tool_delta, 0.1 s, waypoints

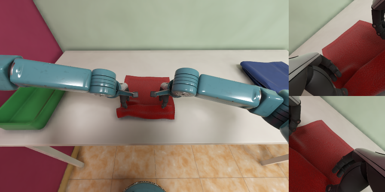R 85 429 323, -8 99 -10, 0 10 99, 30, tips 15 25 124, 21 70 126, 4 70 125. L -85 429 321, 8 99 -10, 0 -10 -99, 29, tips 15 -26 124, 21 -69 125, 4 -70 125. Base. Head 0 50. Camera 1291, 0 77 64, 100 0 0

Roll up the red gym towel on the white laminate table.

R501508500517500501499t500500500i499500499m500499500 L498492499483500498497t500497500i500502500m500501499 B500500500 E499500
